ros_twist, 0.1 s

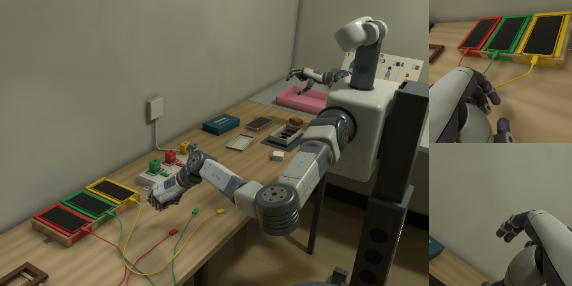R 458 -521 221, 70 11 -70, 70 10 71, 69, tips 15 5 124, 23 88 126, 6 89 125, -10 40 66, -22 40 59. L 486 447 75, 20 -21 -96, -75 -66 -1, 10, tips 17 -29 107, 17 -65 108, 6 -44 74, -10 -40 66, -22 -39 59. Base. Camera -246 1421 894, 45 -78 -44, -85 -52 5

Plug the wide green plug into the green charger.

right_twist: {linear: {x: 0.000, y: 0.000, z: 0.000}, angular: {x: 0.00, y: 0.00, z: 0.00}}
right_gripper: {position: 0.068}
right_thumb: {thumb_x: 0.000, thumb_y: 0.000, thumb_z: 0.000}
right_index: {index_x: 0.000, index_y: 0.000, index_z: 0.000}
right_middle: {middle_x: 0.000, middle_y: 0.000, middle_z: 0.000}
right_ring: {ring_x: 0.000, ring_y: 0.000, ring_z: 0.000}
right_little: {little_x: 0.000, little_y: 0.000, little_z: 0.000}
left_twist: {linear: {x: -0.080, y: -0.151, z: -0.048}, angular: {x: -0.03, y: -0.08, z: -0.68}}
left_gripper: {position: 0.010}
left_thumb: {thumb_x: 0.000, thumb_y: 0.000, thumb_z: 0.000}
left_index: {index_x: 0.000, index_y: 0.000, index_z: 0.000}
left_middle: {middle_x: 0.000, middle_y: 0.000, middle_z: 0.000}
left_ring: {ring_x: 0.000, ring_y: 0.000, ring_z: 0.000}
left_little: {little_x: 0.000, little_y: 0.000, little_z: 0.000}
cmd_vel: {linear: {x: 0.000, y: 0.000}, angular: {z: 0.00}}
